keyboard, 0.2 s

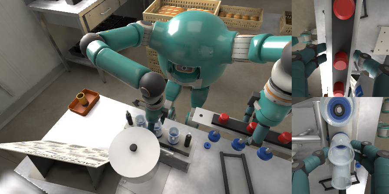R -8 564 312, 1 100 0, 42 0 91, 35, tips 0 -26 145, 12 26 146, -12 25 146. L 238 408 202, 1 100 0, -43 0 -90, 45, tips 0 31 145, 12 -31 146, -12 -31 146. Base. Camera 765, -7 77 63, 100 9 0

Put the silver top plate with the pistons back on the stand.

R> a1 f1 x14 thumb 0 -22 9 index 0 17 6 middle 0 18 6 L> x15
